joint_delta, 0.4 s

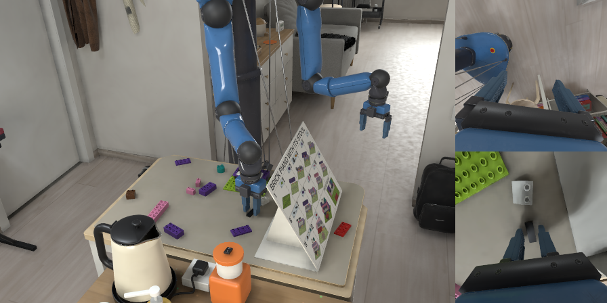R joints 18 12 84 0 -97 47, 490 -349 27, 0 0 -100, 91 42 0, 31. L joints 15 -1 114 0 -112 -93, 407 301 97, 0 0 -100, 98 20 1, 94. Torso joints 735. Base. Camera 1527 -988 938, -77 41 -49, 50 86 -6

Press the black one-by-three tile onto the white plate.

R500501492500508500469 B500500500
